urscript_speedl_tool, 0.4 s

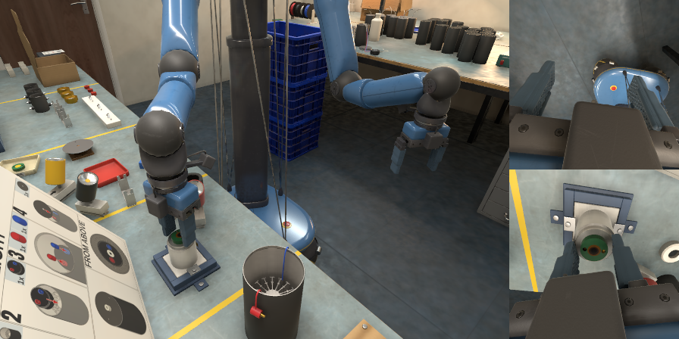R -154 461 460, 0 100 -1, -84 0 54, 44. L 420 467 708, 0 100 0, -99 0 -13, 94. Base. Camera 560, 0 56 83, 100 1 0

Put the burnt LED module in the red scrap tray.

speedl(in_tool([-0.002, 0.001, -0.004, 0.00, 0.00, 0.00]), a=5) # right
rq_move(176) # right
speedl(in_tool([0.000, 0.000, 0.000, 0.00, 0.00, 0.00]), a=5) # left
rq_move(0) # left
set_base([0.000, 0.000, 0.000])
